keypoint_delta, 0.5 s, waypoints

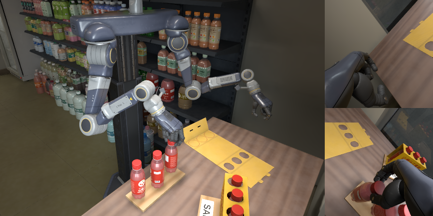R 44 566 751, 0 100 0, 91 1 -42, 28, tips 15 24 125, 24 66 126, 7 67 126, -10 40 66, -21 39 60. L 516 623 1016, 8 99 -15, -48 17 86, 22, tips 16 -21 107, 17 -73 107, 6 -43 74, -10 -40 66, -22 -39 60. Base. Camera 735, 0 48 88, 100 -1 0

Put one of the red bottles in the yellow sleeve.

R500500500517500492483500508t502522494i499490497m499490496r500500497l501500497 L500500500498501504502499496t500500500i500500500m500501500r500500500l500500500 B500500500
